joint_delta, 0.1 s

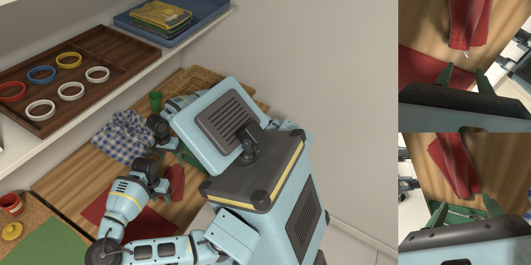R joints 136 7 -96 83 116 -95 -30, 461 10 890, -26 -8 -96, 93 26 -27, 80. L joints 129 51 -88 125 112 -92 5, 373 184 874, -25 -9 -96, -91 -32 27, 52. Torso joints 299. Base. Camera 11 573 1867, 33 -58 -74, -83 -56 7

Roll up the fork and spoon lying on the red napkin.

L489524497535488511512498
